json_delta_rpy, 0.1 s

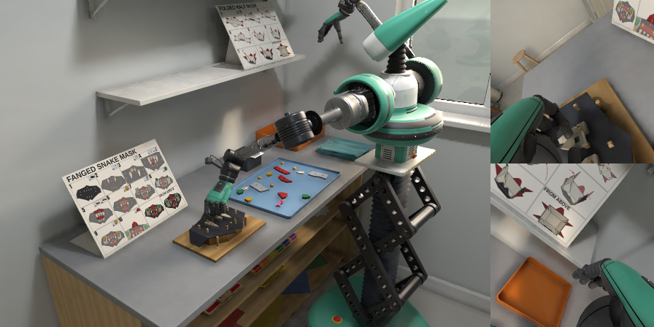R 509 -333 569, 0 0 -100, 99 10 0, 96, tips 15 -12 123, 21 106 124, 4 106 125, -13 107 122, -28 104 102. L 339 597 69, 3 2 -100, 21 -98 -1, 4, tips 18 -33 106, 18 -60 108, 7 -45 63, -10 -43 56, -22 -42 51. Base. Camera -637 1414 827, 65 -65 -40, -71 -70 -2

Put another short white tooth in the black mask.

{"left": {"position": {"x": -0.3, "y": 0.2, "z": -0.2}, "grip": 0.00, "thumb": {"thumb_x": 0.0, "thumb_y": 2.5, "thumb_z": 1.0}, "index": {"index_x": -0.6, "index_y": -2.0, "index_z": 1.5}}}
